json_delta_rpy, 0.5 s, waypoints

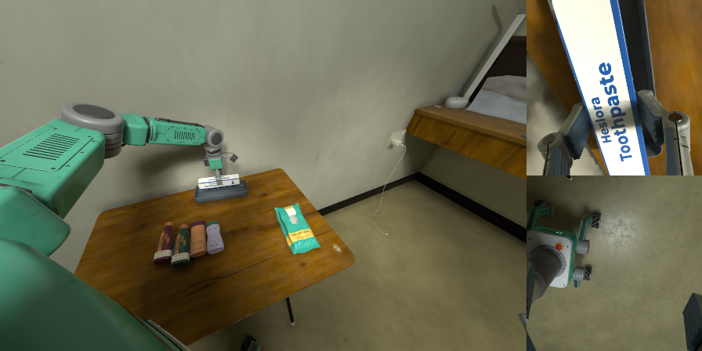R 329 -300 254, 0 0 -100, -1 -100 0, 116. L 579 517 31, 0 0 -100, -77 -64 0, 42. Base. Head 28 38. Camera 120 43 549, 69 37 -62, 47 -88 0

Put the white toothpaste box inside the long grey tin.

{"right": {"position": {"x": -0.7, "y": 0.3, "z": 0.6}, "rotation": {"roll": 0.0, "pitch": 0.2, "yaw": 0.5}}, "left": {"position": {"x": 0.0, "y": 0.0, "z": -10.0}, "rotation": {"roll": 0.0, "pitch": -0.1, "yaw": 0.0}, "grip": 0.32}, "head": {"pan": -0.2, "tilt": 0.0}}
